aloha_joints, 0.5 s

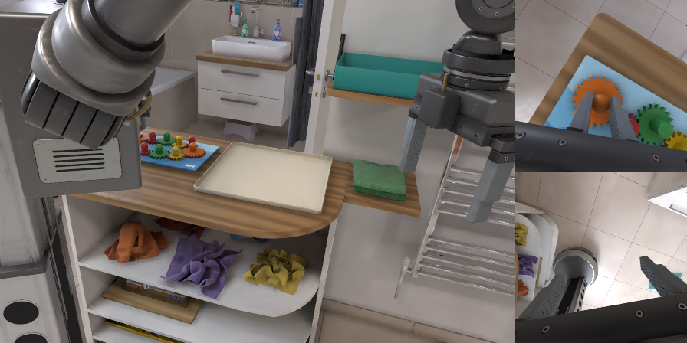R joints -30 137 33 101 -74 37 132, 475 -436 414, 0 0 -100, 0 -100 0, 110. L joints 66 115 -118 110 -27 -29 -29, 126 736 74, 12 42 -90, 96 -26 0, 25. Torso joints 791. Base. Camera 140 -755 619, 28 85 -45, 96 -28 6
[1.147, 2.002, -2.060, 1.924, -0.470, -0.508, -0.505, 0.22, -0.521, 2.395, 0.579, 1.762, -1.298, 0.652, 2.305, 1.00, 0.791, 0.000, 0.000, 0.000]

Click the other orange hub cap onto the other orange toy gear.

[1.148, 1.997, -2.070, 1.920, -0.461, -0.510, -0.502, 0.11, -0.523, 2.397, 0.580, 1.761, -1.297, 0.653, 2.305, 1.00, 0.791, 0.000, 0.000, 0.000]
